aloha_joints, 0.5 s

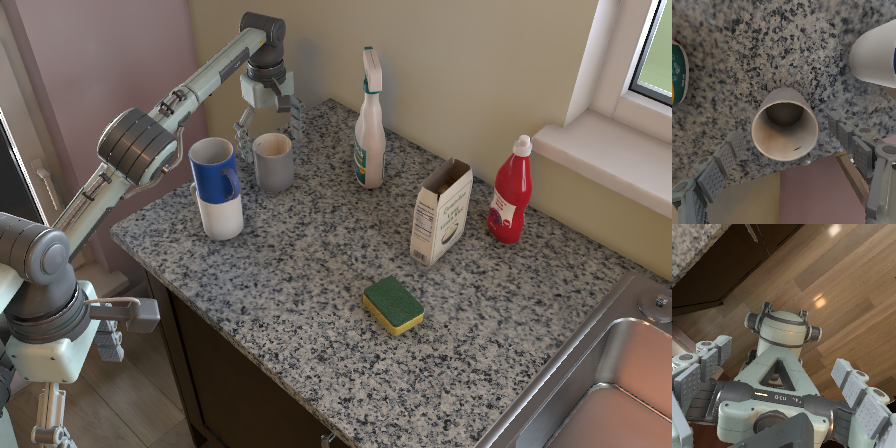R joints 155 14 -100 86 -27 102 -107, 332 28 1142, 0 0 -100, 0 -100 0, 116. L joints 138 27 109 52 32 89 61, 413 707 973, 0 0 -100, -75 -66 0, 101. Torso joints 228. Camera 615 -332 1781, -5 72 -70, 100 7 0
[2.402, 0.470, 1.910, 0.902, 0.553, 1.554, 1.069, 0.87, 2.713, 0.251, -1.750, 1.496, -0.479, 1.783, -1.876, 1.00, 0.228]

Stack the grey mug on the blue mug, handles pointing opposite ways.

[2.355, 0.454, 1.936, 1.017, 0.588, 1.442, 1.032, 0.53, 2.713, 0.251, -1.750, 1.496, -0.479, 1.783, -1.876, 1.00, 0.228]
